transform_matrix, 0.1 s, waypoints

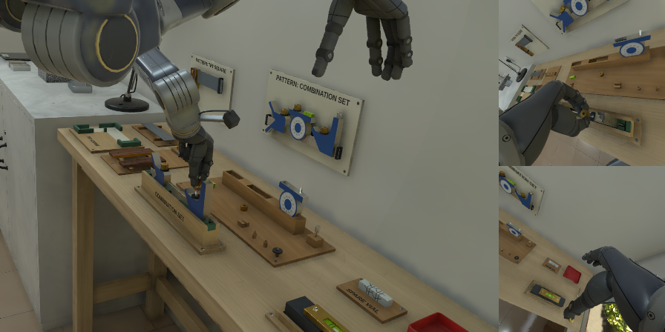R 411 -321 441, 0 0 -100, 100 0 0, 96, tips 15 -12 123, 21 106 124, 4 106 125, -13 107 122, -28 104 102. L 411 62 126, 0 0 -100, -77 -64 0, 10, tips 15 -34 124, 24 -58 125, 6 -59 125, -10 -43 56, -22 -42 51. Base. Camera -96 -798 534, 56 75 -34, 82 -56 12
right matrix: 0.000 1.000 -0.003 0.411 1.000 0.000 -0.001 -0.321 -0.001 -0.003 -1.000 0.441; gripper: 0.096; thumb: 0.015 -0.012 0.123; index: 0.021 0.106 0.124; middle: 0.004 0.106 0.125; ring: -0.013 0.107 0.122; little: -0.028 0.104 0.102
left matrix: 0.644 -0.765 -0.003 0.411 -0.765 -0.644 0.002 0.062 -0.004 0.001 -1.000 0.126; gripper: 0.010; thumb: 0.015 -0.034 0.124; index: 0.024 -0.058 0.125; middle: 0.006 -0.059 0.125; ring: -0.010 -0.043 0.056; little: -0.022 -0.042 0.051
base: 0.000 0.000 0.000

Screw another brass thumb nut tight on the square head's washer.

right matrix: 0.000 1.000 -0.002 0.411 1.000 0.000 -0.001 -0.321 -0.001 -0.002 -1.000 0.442
left matrix: 0.648 -0.761 0.001 0.412 -0.761 -0.648 -0.005 0.060 0.004 0.002 -1.000 0.121; gripper: 0.000; thumb: 0.016 -0.041 0.122; index: 0.024 -0.054 0.124; middle: 0.006 -0.055 0.124; little: -0.021 -0.041 0.052
